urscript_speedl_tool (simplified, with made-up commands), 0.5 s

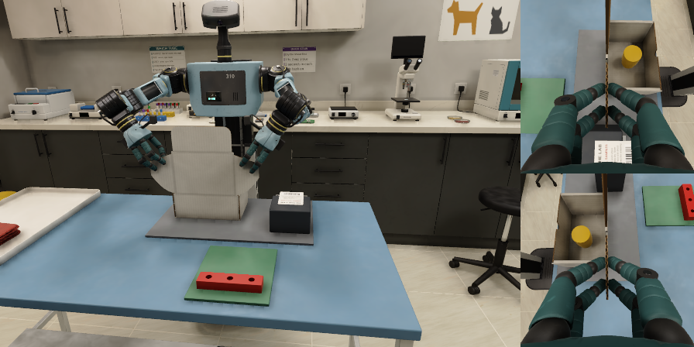R -325 317 1019, 56 82 -8, -13 0 -99, 0, tips 19 -7 130, 19 7 131, -19 7 131, -19 -7 132. L -41 318 983, -57 82 7, 13 0 99, 0, tips 19 6 131, 19 -8 131, -19 -8 131, -19 7 131. Base. Camera 514, -1 33 94, 100 2 0

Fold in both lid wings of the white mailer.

right: speedl(in_tool([0.002, -0.017, 0.002, -0.21, -0.01, 0.32]), a=5)
right: rq_move(255)
right: set_thumb([0.000, 0.000, 0.000])
right: set_index([0.000, 0.000, 0.000])
right: set_middle([0.000, 0.002, 0.002])
right: set_ring([0.000, 0.000, 0.000])
left: speedl(in_tool([0.003, 0.016, 0.002, 0.22, 0.00, -0.31]), a=5)
left: rq_move(255)
left: set_thumb([0.000, -0.007, -0.004])
left: set_index([0.000, 0.010, -0.007])
left: set_middle([0.000, 0.009, -0.006])
left: set_ring([0.000, -0.011, -0.006])
set_base([0.000, 0.000, 0.000])
